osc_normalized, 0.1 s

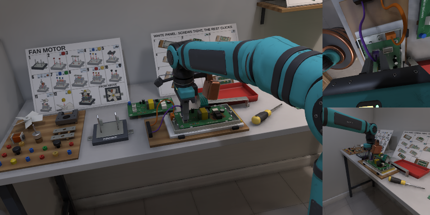R 592 263 72, 0 0 -100, 97 23 0, 18. Camera -210 266 566, 86 9 -50, 5 -100 -8

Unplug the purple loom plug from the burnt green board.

[-0.002, 0.001, 0.009, 0.000, 0.000, 0.000, 1.00]
